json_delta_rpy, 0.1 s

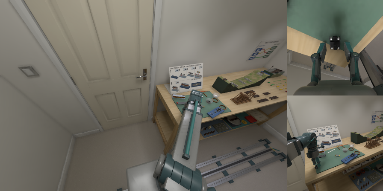R 429 -343 43, 0 0 -100, -87 -50 0, 45. Base. Camera 35 150 756, 69 -18 -70, -25 -97 0

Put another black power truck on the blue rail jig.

{"arm": {"position": {"x": 0.1, "y": -0.8, "z": -2.4}}}
